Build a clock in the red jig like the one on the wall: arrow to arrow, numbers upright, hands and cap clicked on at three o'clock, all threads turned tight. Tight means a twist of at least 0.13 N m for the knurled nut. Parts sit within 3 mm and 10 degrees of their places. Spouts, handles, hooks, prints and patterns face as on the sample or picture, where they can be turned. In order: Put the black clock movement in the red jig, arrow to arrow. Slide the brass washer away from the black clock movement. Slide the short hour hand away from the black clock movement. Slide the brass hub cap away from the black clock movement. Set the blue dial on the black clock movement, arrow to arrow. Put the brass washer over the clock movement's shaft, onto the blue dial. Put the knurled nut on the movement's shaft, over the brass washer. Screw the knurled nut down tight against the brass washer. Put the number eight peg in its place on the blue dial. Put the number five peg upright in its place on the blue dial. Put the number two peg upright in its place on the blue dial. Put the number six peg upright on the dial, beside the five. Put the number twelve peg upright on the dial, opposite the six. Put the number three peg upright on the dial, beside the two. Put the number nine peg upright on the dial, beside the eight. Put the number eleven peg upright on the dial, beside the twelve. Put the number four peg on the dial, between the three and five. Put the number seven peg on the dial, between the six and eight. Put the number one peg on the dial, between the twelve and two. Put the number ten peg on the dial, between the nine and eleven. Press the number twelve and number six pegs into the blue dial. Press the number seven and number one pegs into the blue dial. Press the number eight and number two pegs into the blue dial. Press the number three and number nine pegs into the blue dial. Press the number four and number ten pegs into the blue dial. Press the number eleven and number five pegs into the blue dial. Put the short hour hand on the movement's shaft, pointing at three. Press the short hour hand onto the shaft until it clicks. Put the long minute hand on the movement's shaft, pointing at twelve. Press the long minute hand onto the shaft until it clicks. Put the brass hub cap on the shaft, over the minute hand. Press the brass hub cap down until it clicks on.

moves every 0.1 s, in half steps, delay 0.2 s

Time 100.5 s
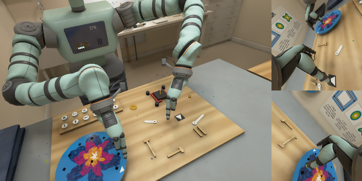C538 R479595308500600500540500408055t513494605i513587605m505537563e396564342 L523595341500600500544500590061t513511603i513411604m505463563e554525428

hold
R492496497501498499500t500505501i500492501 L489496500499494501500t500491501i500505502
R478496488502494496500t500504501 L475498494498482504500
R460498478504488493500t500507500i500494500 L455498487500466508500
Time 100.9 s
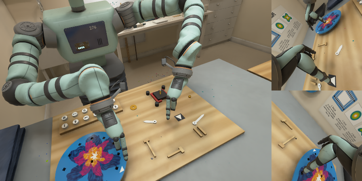C538 R479595308500600500540500408060t513490603i513589604m505537563e396564342 L523595341500600500543500590061t513511603i513411604m505463563e554525428

R443498466507484490500t500510502i500491502m500500499 L434496483498452513500i500505499
R429498457510480488500t500502500i500500499 L418498481495442515500t500491501i500509502m500500499
R419498450512476486500t500500499i500501499 L411498479495434518500t500500499i500501500m501500500
R414498447510474485500 L409496476494430520500i500499499m501500500
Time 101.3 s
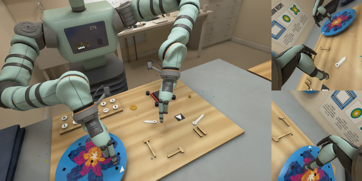C538 R468595301507600506551502414045t513500605i513577606m505537562e382566341 L510596337491600497510503599046t513501604i513420606m505463562e549520420

R412498445512472483500 L410496475494428520500t500504499m500500501
R410500442512472483500 L407498475492428521500m499500500
R411500441512472483500 L406498476494428520500e420518418
R422508450509476486500 L413506478495432518500e410514422
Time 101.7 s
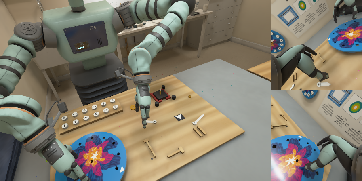C538 R451595290515597516566502425048t513498604i513580604m505537562e370566341 L492596332482598488464505593047t513501604i513419605m506464563e543525410

R442524464507482490500 L427520484495442515500e411520435
R464534479506488495500 L449530490495458510500
R486530494501494499500 L477534497497478506500
R500522503 L496528501
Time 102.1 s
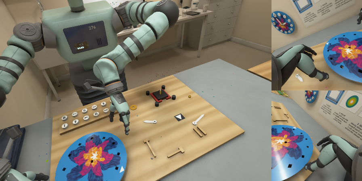C538 R435600279522594527578500437048t513498604i513580604m505537562e366567342 L473600326479594474424501565048t513502604i513419605m505463562e521530392

hold
hold
L500496503
hold
